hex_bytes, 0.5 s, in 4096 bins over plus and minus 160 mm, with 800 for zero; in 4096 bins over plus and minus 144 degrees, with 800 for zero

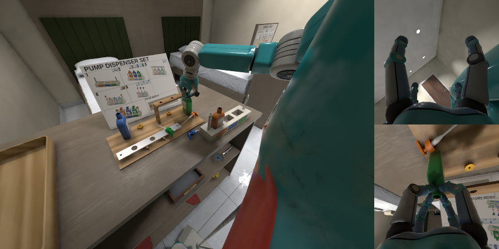R 0 302 574, -10 91 39, -88 -27 39, 16, tips 0 -14 123, 15 0 122, 0 15 123, -15 0 123. L -185 -280 -72, 81 -57 -12, -3 17 -98, 126, tips 0 73 123, 73 0 123, 0 -73 123, -73 0 123. Base. Head -52 41. Camera 1211, 0 66 75, 100 0 0

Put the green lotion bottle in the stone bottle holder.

AEF90473B807836758FE0800800800800800800800800800800800800800800800800800800000800800800800800800800800800800800800800800800800800
